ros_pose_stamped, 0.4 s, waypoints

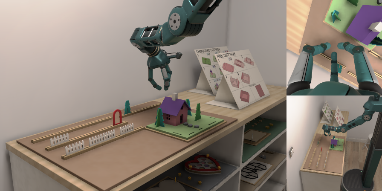R 511 -296 949, -14 -21 -97, 14 96 -23, 24, tips 0 -20 153, 17 10 153, -18 10 152. Base. Camera -107 744 1193, 56 -80 -23, -82 -57 -1
pose: {position: {x: 0.5107, y: -0.2958, z: 0.9489}, orientation: {x: -0.077, y: -0.989, z: 0.113, w: 0.061}}
gripper: {position: 0.0235}
thumb: {thumb_x: 0.0000, thumb_y: -0.0205, thumb_z: 0.1525}
index: {index_x: 0.0168, index_y: 0.0097, index_z: 0.1525}
middle: {middle_x: -0.0176, middle_y: 0.0102, middle_z: 0.1525}
base: {forward: 0.0000, left: 0.0000, turn_left: 0.000}

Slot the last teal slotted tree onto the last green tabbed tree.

pose: {position: {x: 0.5505, y: -0.2733, z: 0.9584}, orientation: {x: 0.140, y: -0.970, z: 0.175, w: 0.097}}
gripper: {position: 0.0240}
thumb: {thumb_x: 0.0000, thumb_y: -0.0207, thumb_z: 0.1526}
index: {index_x: 0.0172, index_y: 0.0097, index_z: 0.1526}
middle: {middle_x: -0.0177, middle_y: 0.0104, middle_z: 0.1529}
